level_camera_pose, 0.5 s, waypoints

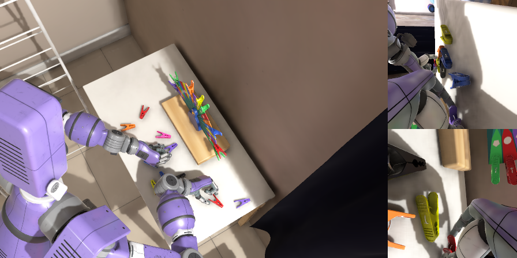R 103 1449 314, 53 71 -46, 65 0 76, 18, tips 15 23 124, 15 69 126, 6 44 74, -10 40 66. L -75 1451 495, 65 59 48, -60 0 80, 20, tips 15 -22 124, 15 -69 126, 6 -44 74, -10 -40 66. Base. Camera 1462, 2 93 38, 100 -3 0
R526862329553571454565500576018t500500500i500500500m500500500r500500500 L481863374565559548440500580020t500500500i500500500m500500500r500500500 B500500500

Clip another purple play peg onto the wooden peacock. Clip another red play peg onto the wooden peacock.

R526862329553571453566500575000t501508500i501490500 L481863374564560548440500580000t500493500i500510500r500500499
